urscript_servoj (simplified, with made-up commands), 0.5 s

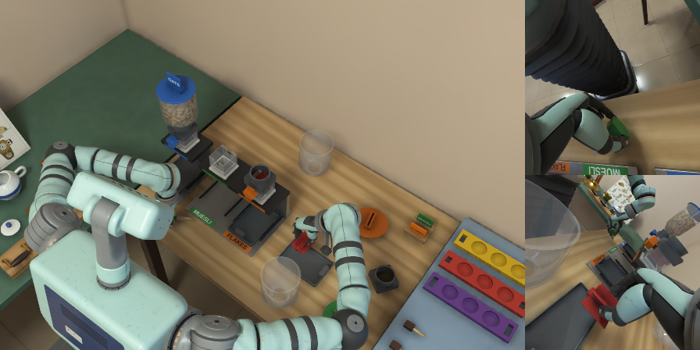R joints 65 57 -47 87 129 -84 -34, 544 -182 107, 0 0 -100, -2 100 0, 10, tips 15 27 104, 17 49 105, 3 48 105. L joints 59 62 -59 122 110 -103 -48, 406 204 44, 41 23 -88, 75 46 47, 17, tips 13 -18 104, 14 -60 105, 5 -37 54. Torso joints 168. Base. Camera -165 -556 1478, 48 35 -80, 58 -81 -1
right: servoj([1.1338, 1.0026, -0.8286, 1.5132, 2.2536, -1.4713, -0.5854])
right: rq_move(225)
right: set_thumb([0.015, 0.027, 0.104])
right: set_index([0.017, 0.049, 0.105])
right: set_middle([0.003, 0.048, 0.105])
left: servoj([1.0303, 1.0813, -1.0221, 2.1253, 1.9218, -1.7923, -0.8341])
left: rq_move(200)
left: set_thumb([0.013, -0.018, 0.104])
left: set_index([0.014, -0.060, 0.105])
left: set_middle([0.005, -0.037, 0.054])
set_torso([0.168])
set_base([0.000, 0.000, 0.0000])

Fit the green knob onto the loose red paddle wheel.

right: servoj([1.1345, 1.0037, -0.8283, 1.5150, 2.2539, -1.4714, -0.5841])
right: rq_move(255)
right: set_thumb([0.016, 0.044, 0.098])
right: set_index([0.017, 0.035, 0.099])
right: set_middle([0.003, 0.042, 0.103])
left: servoj([1.0555, 1.0853, -1.0399, 2.1722, 1.8167, -1.6738, -0.2719])
left: rq_move(246)
left: set_thumb([0.016, -0.038, 0.098])
left: set_index([0.016, -0.040, 0.099])
left: set_middle([0.005, -0.037, 0.053])
set_base([0.000, 0.000, 0.0002])
